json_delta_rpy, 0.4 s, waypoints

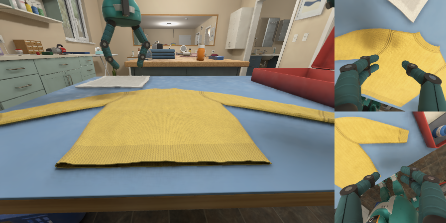R 381 -241 198, 0 0 -100, -49 -87 0, 46, tips 0 -32 145, 12 31 146, -12 31 146. L 580 110 105, 0 0 -100, 47 -88 0, 50, tips 0 34 145, 12 -33 147, -12 -33 147. Base. Head 0 24. Camera 186 0 131, 91 0 -41, 0 -100 0

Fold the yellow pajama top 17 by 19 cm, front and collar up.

{"right": {"position": {"x": 0.2, "y": -0.3, "z": 0.0}, "thumb": {"thumb_x": 0.0, "thumb_y": -0.2, "thumb_z": -0.1}, "index": {"index_x": 0.0, "index_y": -0.5, "index_z": -0.1}, "middle": {"middle_x": 0.0, "middle_y": -0.3, "middle_z": -0.1}}, "left": {"position": {"x": -12.1, "y": 112.0, "z": -54.8}, "rotation": {"roll": 0.2, "pitch": 0.2, "yaw": -7.9}, "thumb": {"thumb_x": 0.0, "thumb_y": 0.1, "thumb_z": 0.0}, "index": {"index_x": 0.0, "index_y": -0.1, "index_z": -0.1}, "middle": {"middle_x": 0.0, "middle_y": -0.1, "middle_z": -0.1}}, "base": {"forward": 0.0, "left": -0.2, "turn_left": 0.0}, "head": {"pan": -0.1, "tilt": -0.1}}
